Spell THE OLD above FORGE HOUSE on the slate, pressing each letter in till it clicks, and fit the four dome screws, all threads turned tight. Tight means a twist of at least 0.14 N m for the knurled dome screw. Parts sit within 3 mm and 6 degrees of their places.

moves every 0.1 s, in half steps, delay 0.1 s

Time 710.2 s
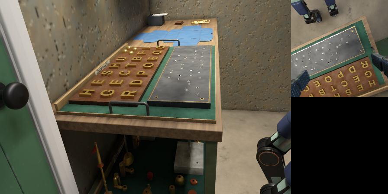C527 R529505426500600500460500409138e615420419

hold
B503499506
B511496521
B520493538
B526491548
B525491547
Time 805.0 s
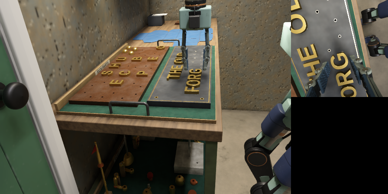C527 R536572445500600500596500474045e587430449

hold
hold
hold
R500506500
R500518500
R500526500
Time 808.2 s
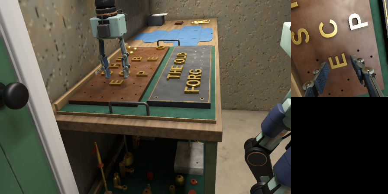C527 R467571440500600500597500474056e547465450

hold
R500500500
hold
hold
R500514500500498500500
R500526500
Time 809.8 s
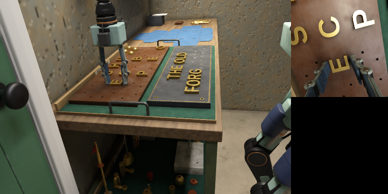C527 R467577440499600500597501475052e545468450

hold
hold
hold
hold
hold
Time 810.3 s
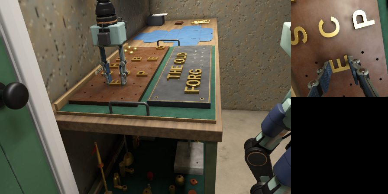C527 R467577440499600500597501475041e545468450

R500498500
R500490500
R502480501
R514466503
R531458507
R563468514
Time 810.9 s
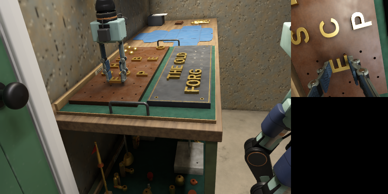C527 R468573440499600500597501475041e547465451

R590486522
R604496524
R608498524
R608500524
R605500523
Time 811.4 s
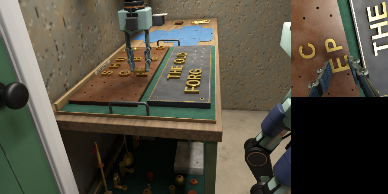C527 R488569445498600500597502475041e563447455

R606500523e566456507
R608498524501502498500e567458503
R606498525
R602500524
R591502520
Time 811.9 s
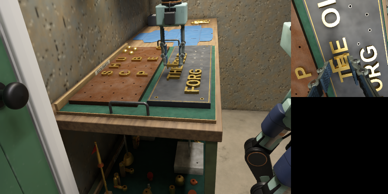C527 R520569452498600500597502474041e582435455

R577502517
R553504513
R531508507
R514508503
R504504501
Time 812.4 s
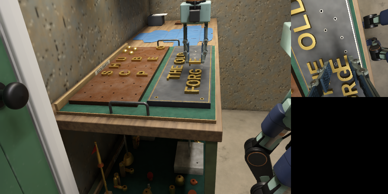C527 R539570456499600500597501474041e592430453

hold
hold
R500510500
R500518500
R499520502
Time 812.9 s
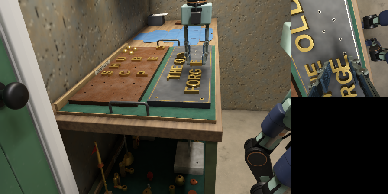C527 R539572457499600500597501474041e591430454

R499518502
R498514499
R500512500
R500508500
hold
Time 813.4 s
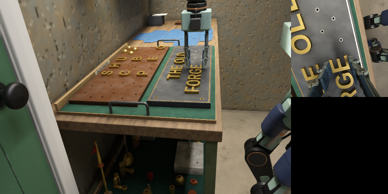C527 R539576457499600500597501474041e587432456

hold
R500502500500498500511
hold
R500502500500500500500
hold
R500498500
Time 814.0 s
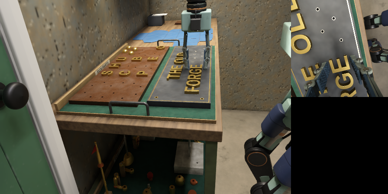C527 R539576457499600500597501475052e587433456

R500484500
R500470500
R500476500
R500492500
hold
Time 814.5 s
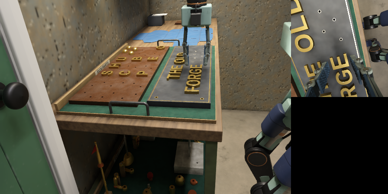C527 R539572457499600500597501474052e590431454

R500500500500500500478
hold
R500500500
hold
hold
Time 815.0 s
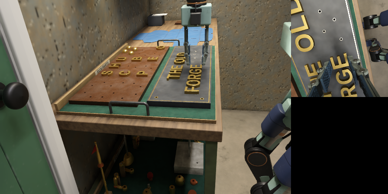C527 R539572457499600500597501474035e591430454

hold
R500502500
R500512500
R500524500
R500528500
R500528500
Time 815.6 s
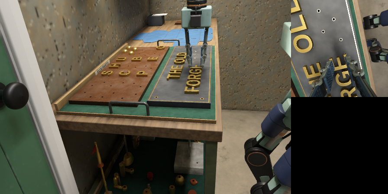C527 R539574457499600500597501474030e589431455

R500524500
R500518500
hold
hold
hold
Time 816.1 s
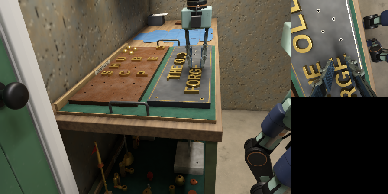C527 R539574457499600501597501474030e589432455

R495502502
R488488504500500500505
R466478511
R446476519500500500509
R424486528
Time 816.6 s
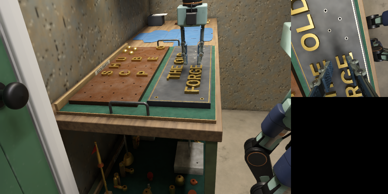C527 R534571458499600501597501474038e589432455

R411496534500500500505
R405500534
R408502533502500501504
R407502535
R407500535499500502504
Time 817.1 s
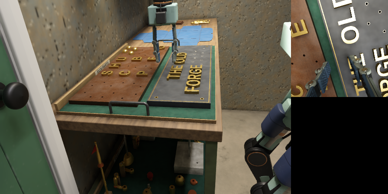C527 R510570467500600501597500474048e577441463

R407500535
R405502534501500503503
R405502534e448564515
R407500535
R407500535
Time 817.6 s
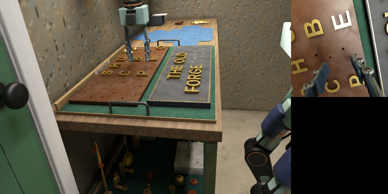C527 R484570477500600500597500474056e563457468

R408502533
R419502530
R433502527501502503500
R453504519
R468508512
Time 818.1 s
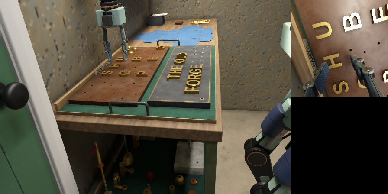C527 R463570484500600500597500474056e548479466

R485506505
R495504502
hold
hold
hold
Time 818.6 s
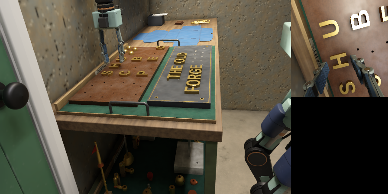C527 R460572485499600500596501474056e544485464

hold
R500512500
R498526499
R498528499
R498518499
hold
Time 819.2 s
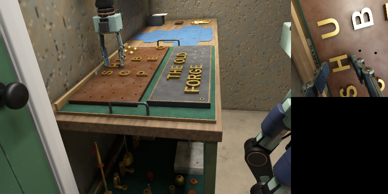C527 R460576485499600500596501474056e544487464

hold
R500500500500498500496
hold
hold
hold
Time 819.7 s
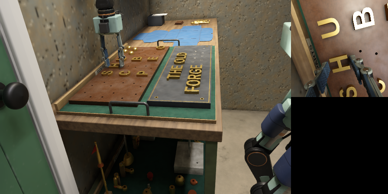C527 R460577485499600500597501475052e544487464

R500500500500502500477
hold
hold
hold
hold
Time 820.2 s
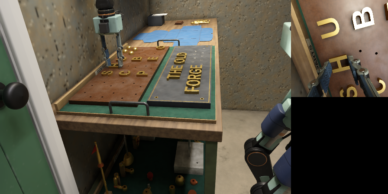C527 R460577485499600500596501474041e544487464

hold
R500498500
R500490500
R503480499
R514466497
R531458496
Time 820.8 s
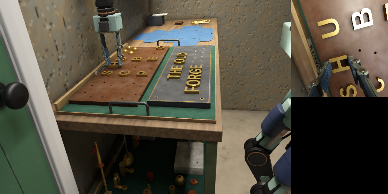C527 R460575485499600500597501474041e544485464

R560466492
R588484487
R603496484
R610500482
R610500482e571430510
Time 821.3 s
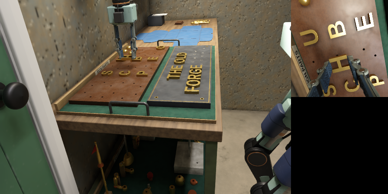C527 R478568483498600501596502474041e558463469

R608500483
R606502483499498497500
R609502482
R608500483
R607500485
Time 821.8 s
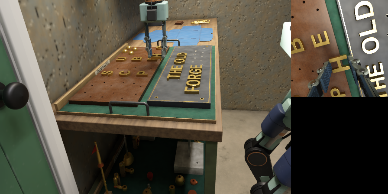C527 R505569479498600501597502474041e577445468

R605500485
R603500484
R590500486
R574502488
R551506493
